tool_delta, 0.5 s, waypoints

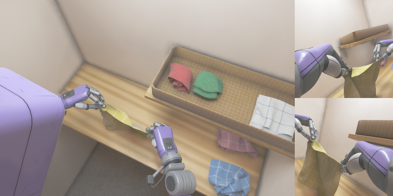R -28 752 285, -42 73 54, 5 -58 82, 0, tips 14 43 125, 23 51 126, 4 47 126, -13 47 121. L -201 695 366, 65 76 3, -65 57 -50, 0, tips 14 -41 125, 22 -50 126, 4 -48 126, -13 -47 122. Base. Camera 1748, -4 87 49, 100 5 0

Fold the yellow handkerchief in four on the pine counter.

R518507468503481472500t502518494i498489496m500496497r500500500 L498512500496491531501t503480492i498512495m501507496r500499499 B500500500
